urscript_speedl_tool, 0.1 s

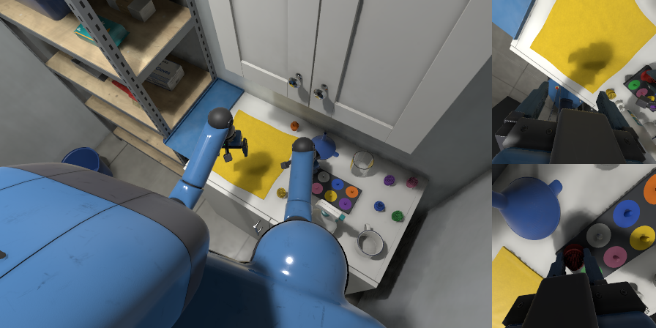R 127 1205 521, 19 98 9, 45 0 -89, 36. L -172 1036 524, 0 100 0, 100 0 -8, 94. Base. Camera 1246, -10 91 41, 99 11 0

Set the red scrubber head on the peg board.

speedl(in_tool([-0.001, 0.001, 0.006, 0.00, 0.00, 0.00]), a=5) # right
rq_move(184) # right
speedl(in_tool([0.000, 0.000, 0.000, 0.00, 0.00, 0.00]), a=5) # left
rq_move(0) # left
set_base([0.000, 0.000, 0.00])
